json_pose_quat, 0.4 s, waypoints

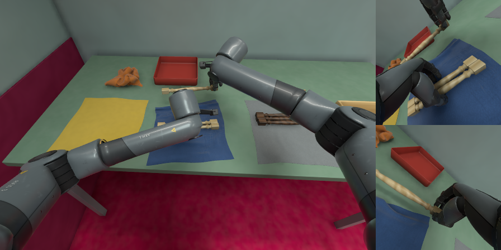R 745 -111 90, -1 0 -100, 100 5 -1, 14, tips 16 33 123, 25 63 125, 6 64 125, -13 57 121. L 589 0 21, -1 -1 -100, -100 -7 2, 49, tips 17 -14 124, 26 -79 125, 6 -79 125, -15 -79 121. Base. Head 0 49. Camera 129 0 537, 66 0 -75, 0 -100 0
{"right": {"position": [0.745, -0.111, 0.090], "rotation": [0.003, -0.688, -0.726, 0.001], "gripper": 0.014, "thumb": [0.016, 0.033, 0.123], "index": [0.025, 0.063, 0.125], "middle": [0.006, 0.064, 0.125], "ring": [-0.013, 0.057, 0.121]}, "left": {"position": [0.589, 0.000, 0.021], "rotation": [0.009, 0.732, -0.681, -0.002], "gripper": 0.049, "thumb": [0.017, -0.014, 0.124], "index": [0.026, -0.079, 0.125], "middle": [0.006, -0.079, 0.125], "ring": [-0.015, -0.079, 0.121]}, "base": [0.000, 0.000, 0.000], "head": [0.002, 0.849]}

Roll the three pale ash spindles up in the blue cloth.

{"right": {"position": [0.732, -0.109, 0.089], "rotation": [0.007, -0.687, -0.726, -0.002], "gripper": 0.000, "thumb": [0.019, 0.054, 0.114], "index": [0.024, 0.051, 0.120], "middle": [0.006, 0.055, 0.121], "ring": [-0.014, 0.057, 0.121]}, "left": {"position": [0.579, 0.010, 0.050], "index": [0.027, -0.079, 0.125], "ring": [-0.016, -0.079, 0.121]}, "head": [0.003, 0.848]}
